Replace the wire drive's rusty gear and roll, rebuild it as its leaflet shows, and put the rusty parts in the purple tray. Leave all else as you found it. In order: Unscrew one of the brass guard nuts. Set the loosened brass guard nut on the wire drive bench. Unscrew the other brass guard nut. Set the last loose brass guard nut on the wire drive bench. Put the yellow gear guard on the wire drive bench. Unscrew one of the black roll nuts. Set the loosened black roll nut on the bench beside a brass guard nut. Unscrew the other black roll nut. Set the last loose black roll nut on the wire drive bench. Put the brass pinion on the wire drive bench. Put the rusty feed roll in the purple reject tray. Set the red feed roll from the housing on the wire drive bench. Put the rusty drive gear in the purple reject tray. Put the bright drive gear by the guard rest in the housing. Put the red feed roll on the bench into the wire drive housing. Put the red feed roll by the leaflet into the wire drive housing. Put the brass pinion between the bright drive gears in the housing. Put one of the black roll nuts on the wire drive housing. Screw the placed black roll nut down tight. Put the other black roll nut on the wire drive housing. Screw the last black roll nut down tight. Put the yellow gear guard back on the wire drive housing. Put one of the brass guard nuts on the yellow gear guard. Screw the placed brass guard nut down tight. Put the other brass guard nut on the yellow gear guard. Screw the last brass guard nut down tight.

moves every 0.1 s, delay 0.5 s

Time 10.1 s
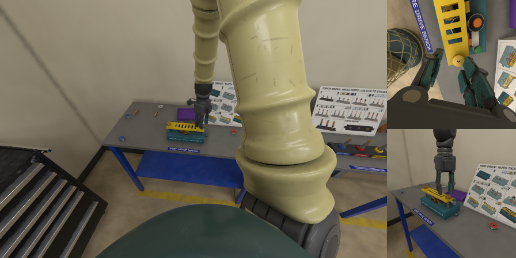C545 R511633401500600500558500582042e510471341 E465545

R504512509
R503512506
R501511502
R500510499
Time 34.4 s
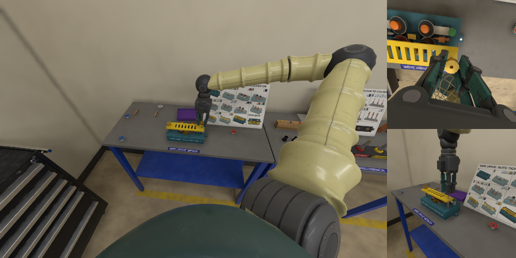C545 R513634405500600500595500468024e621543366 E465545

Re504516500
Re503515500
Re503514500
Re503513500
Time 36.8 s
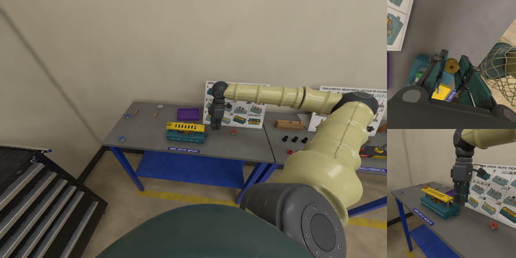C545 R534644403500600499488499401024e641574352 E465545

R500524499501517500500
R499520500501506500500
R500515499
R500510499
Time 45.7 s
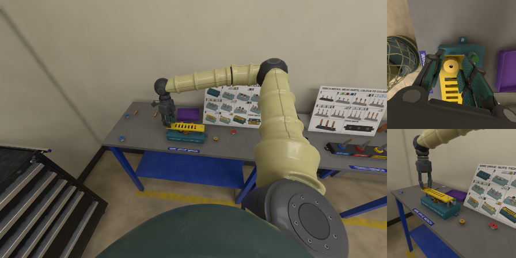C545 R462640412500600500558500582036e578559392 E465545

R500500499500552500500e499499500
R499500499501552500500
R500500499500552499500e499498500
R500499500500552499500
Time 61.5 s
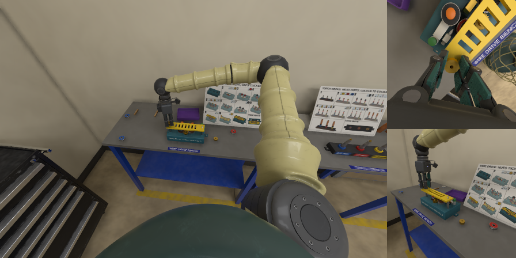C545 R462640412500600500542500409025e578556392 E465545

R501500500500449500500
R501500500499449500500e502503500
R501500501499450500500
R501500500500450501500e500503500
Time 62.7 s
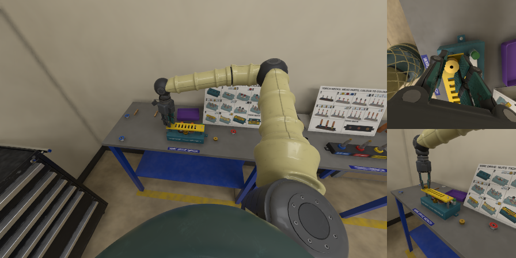C545 R462640412500600500542500591025e578559392 E465545

hold
hold
hold
R499492500500502500500
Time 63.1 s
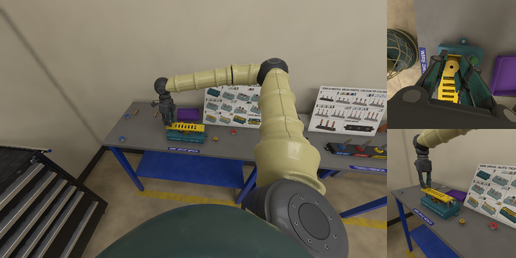C545 R463639412500600500534500594025e578559392 E465545

R497484500500506500500e498497500
R489482502500515500500e490495502
R479487503500524499500e479494505
R469497505500532499500e469495507
R463509506501538500500e463499508
R465522506501542500500e463506508
R471533505501546500500e466511507
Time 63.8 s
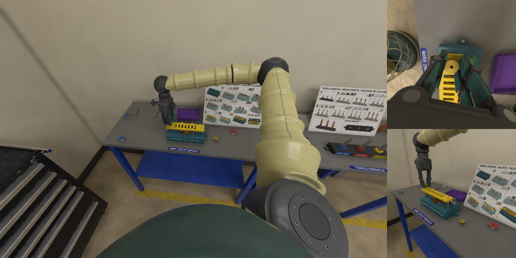C545 R462635412500600500540501591025e577557392 E465545

R479543503501547500500e475514505
R486546502501545500500e480517504
R493542501501538501500e487518503
R497538499501529501500e492516502
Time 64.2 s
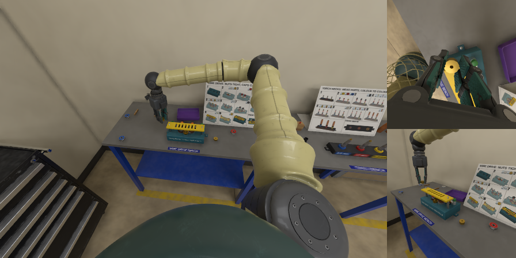C545 R448636415500600499580500560025e562557396 E465545

R499530498500516501500e496512501
R500523499500505500500e495511501
R501516500
R501511500
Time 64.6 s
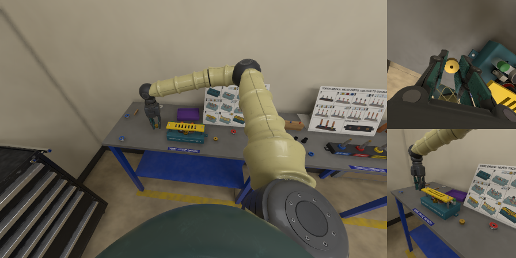C545 R440654416501600499600499496025e553564398 E465545

hold
hold
R500502499500500500514
R500502499500500500513
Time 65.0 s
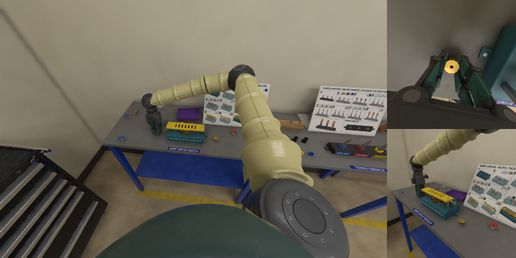C545 R439666416500600499597499476025e550568398 E465545

R501501500
hold
R500494500
R499485500
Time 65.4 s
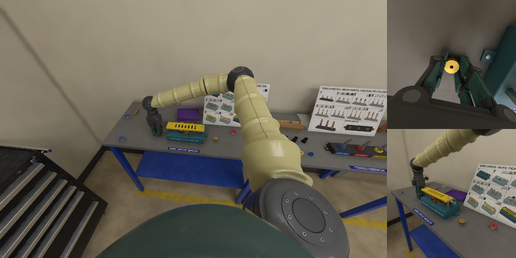C545 R439668417500600500597500476025e550569398 E465545

R500475500500504500500e506490499
R501467499500510500500e506488499
R503460499500517500500e508482498
R506454498500524499500e511479497
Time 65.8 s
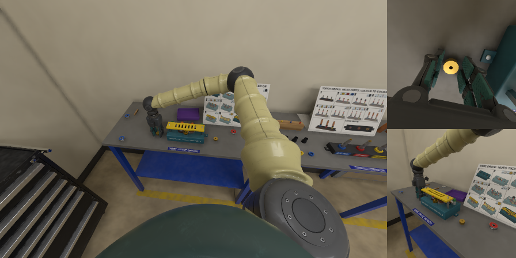C545 R440668416500600500597500476038e551568398 E465545

R513453497500529499500e519477495
R520455496500530500500e524479494
R530462495500530499532e534482492
R538470494499530499500e540486490
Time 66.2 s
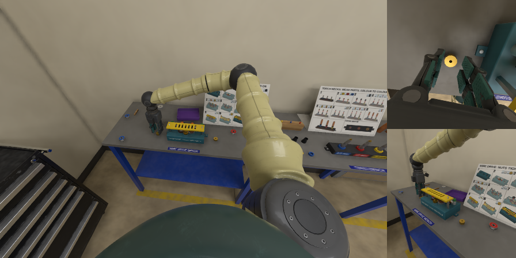C545 R440657416500600500594500466038e554563397 E465545

R544480493499531499500e544494489
R547490492500530499500
R549498492500530499500
R549506491499530499500
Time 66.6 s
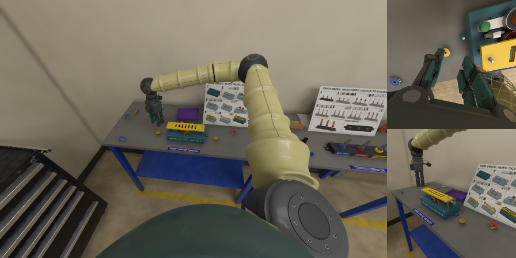C545 R447637415499600500572501430038e565553395 E465545

R543510492499527500500e541511485
R536512494500523500500e536513486
R528512495500518499500
R518510496499513499500
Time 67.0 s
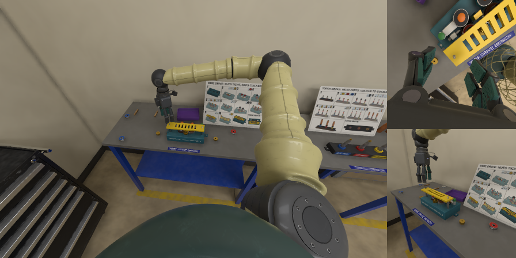C545 R466630412500600501533501406070e585552389 E465545

R509505498500507499500
R503502499
hold
hold
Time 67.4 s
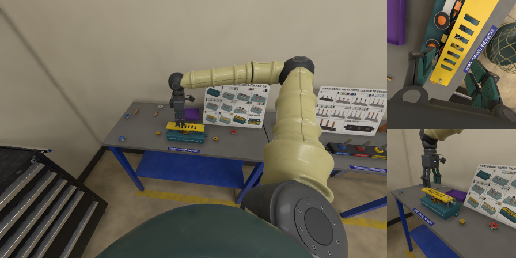C545 R484634409499600500495500400070e600556383 E465545

R499505499
R499511499
R499513499
R499512499
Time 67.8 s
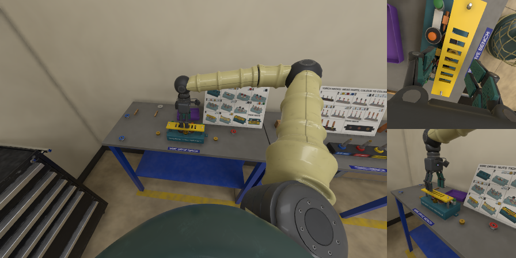C545 R488636408500600500486500401070e603557382 E465545

R499511499
R499509500
hold
hold
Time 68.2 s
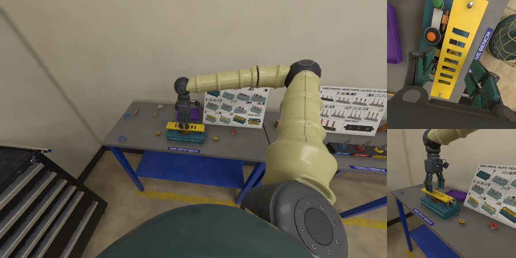C545 R488639408500600500486500401070e602557382 E465545

R500499499500501500474
hold
hold
hold
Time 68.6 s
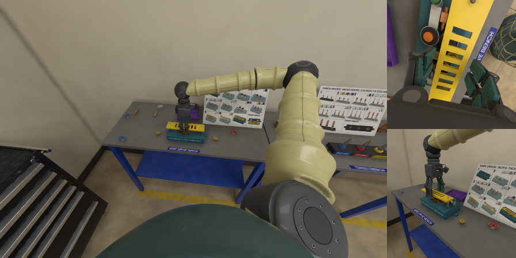C545 R487644408500600500486500401070e601558383 E465545

hold
hold
R500492500
R499483500e504498498
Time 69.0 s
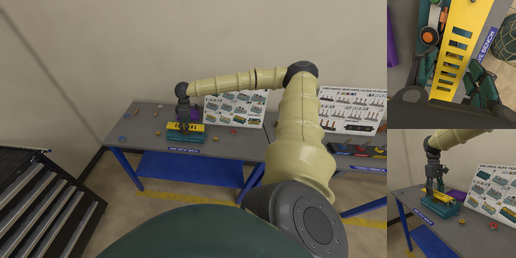C545 R487644408500600500486500401054e601558383 E465545

R496479499e502496499
R491481497e495495502
R478484495
R465488493
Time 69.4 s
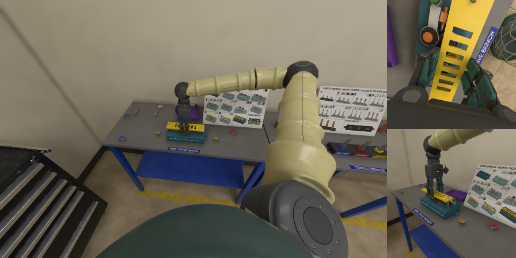C545 R487643408500600500486500401054e601558383 E465545

R455492491
R450496489e456491516
R449501489e452496516
R450505489e451497514
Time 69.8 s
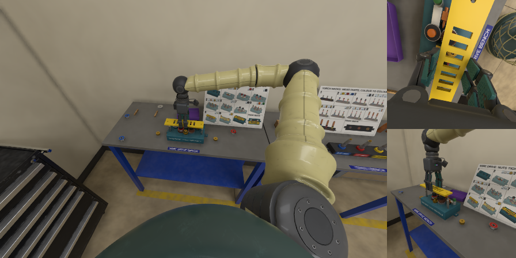C545 R483635407500600500486500401054e598555384 E465545

R449510489e450498512
R451515489e451502510
R453520490e452507509
R457526491
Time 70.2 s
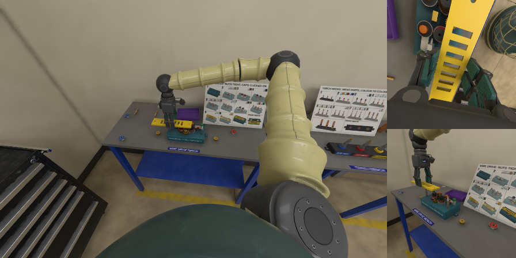C545 R463633404501600500486500401054e579551391 E465545

R464535492
R472541494e467520504
R482542496e477522503
R491540498e486520502
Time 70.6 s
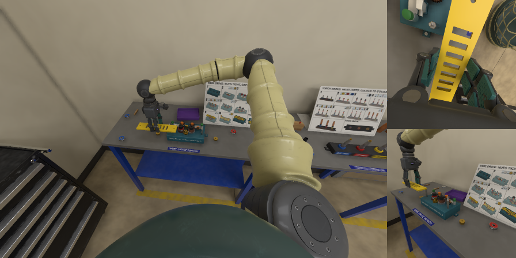C545 R441639399501600500486500401054e557552396 E465545

R498533499e495518502
R501526499
R501518500
R501513500
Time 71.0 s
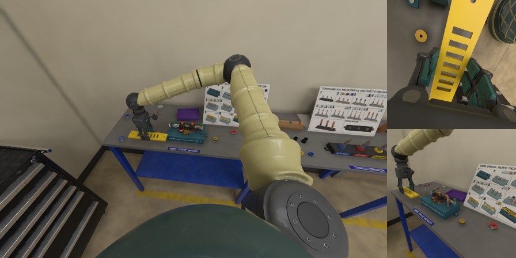C545 R428656397501600500486500401054e541559398 E465545

R500505500
hold
hold
R501503500499500500515
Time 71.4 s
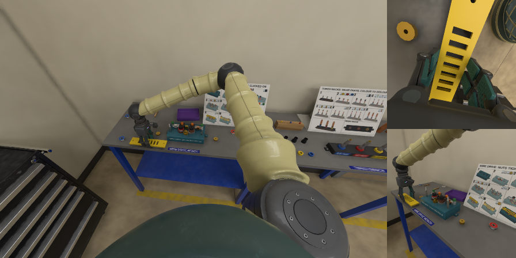C545 R428668396500600500486500401054e538566398 E465545

R501503500499500500514
hold
hold
R500494500
R500485500
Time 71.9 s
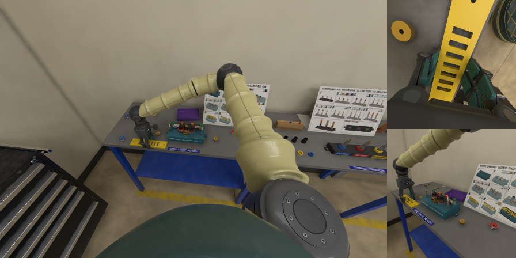C545 R427669397500600500486500401054e538566399 E465545

R500475500500505500500e505488499
R501469500500514500500e509488499
R504464501500527500500e511482498
R509459503500541499500e513476497
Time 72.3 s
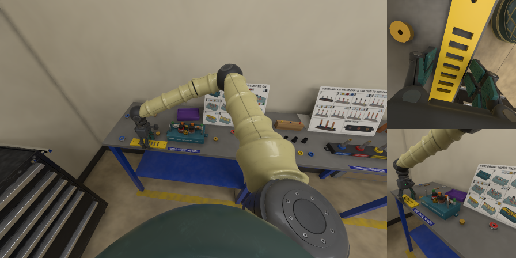C545 R428670397500600500486500401068e538566398 E465545

R516460505500549499500e521477496
R523463508500551499500e528481496
R530469510500551499474e533483495
R535474512500552499500e537485494
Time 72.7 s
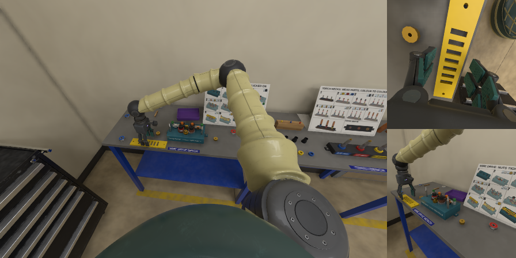C545 R428658397500600500471500404068e542559398 E465545

R538481512500551499500e538490493
R540485513500551500500e542491491
R542491514500551500500e541494490
R543495515500552499500e540499490
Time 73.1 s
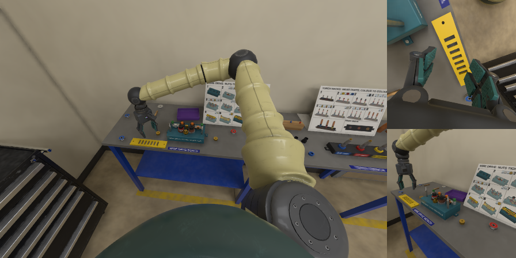C545 R436641400500600500415500447068e553550396 E465545

R543501514499551499500e538503490
R541506513500550499500e536505490
R537510512500547499500e530507491
R530513509500540499500e522508493
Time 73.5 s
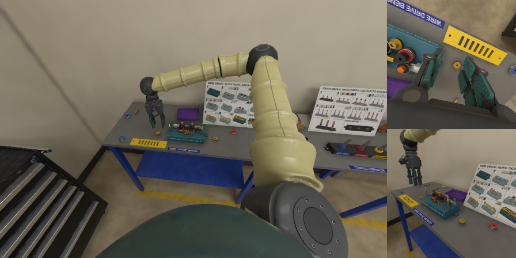C545 R453633405499600500402499522042e571546392 E465545

R520514506500531499500e516506495
R510513503500522499500e507504498
R503510500500512499500
R500504500500505500500
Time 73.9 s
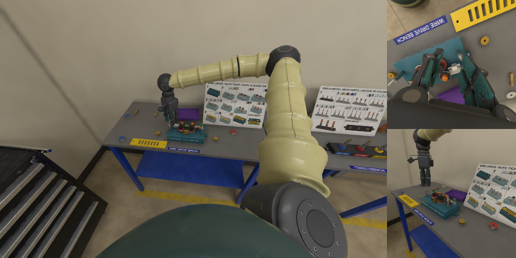C545 R472635411499600500445500584042e587548387 E465545

hold
R500499499
hold
hold
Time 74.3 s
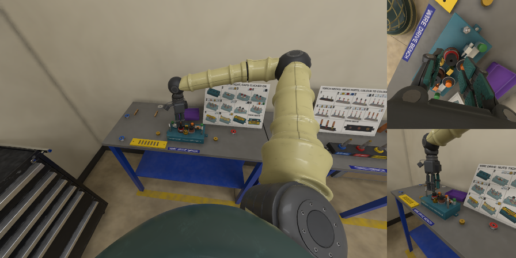C545 R479641413500600499484501599042e591550386 E465545

hold
R499499499
hold
hold
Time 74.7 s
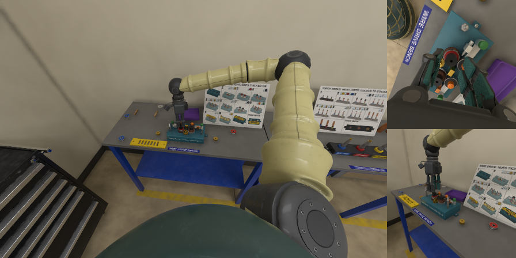C545 R479641413500600499486501599042e591550386 E465545

hold
R500506500
R500512500
R500513500
R500510500
R500506499
hold
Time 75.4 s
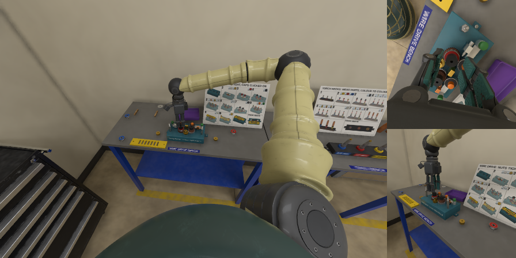C545 R479641413500600499486501599042e591550386 E465545

hold
R500499500500500500476
hold
hold
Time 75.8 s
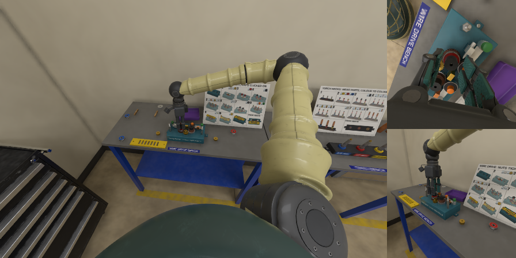C545 R480646413500600499486501599042e590552387 E465545

hold
hold
R499500499501500500493
R499500499501500500504
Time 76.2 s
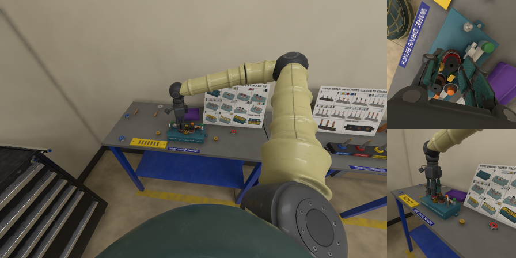C545 R480647413500600499486501599034e590552387 E465545

hold
R500500500500500500500
hold
hold
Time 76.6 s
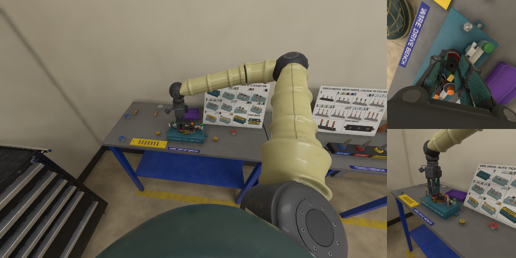C545 R480647413500600500486500599024e590552387 E465545

R499500500500478500500e502503500
R499500500500457500500
R499500499500448500500e502502500
R499500499500447500500
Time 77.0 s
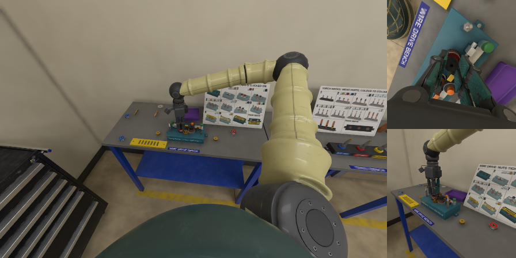C545 R480647413500600500486500599024e590552387 E465545

R500500500500448501500e502504500
R500500500500448501500
R500500500500448500500e501503500
R499500500500449500500
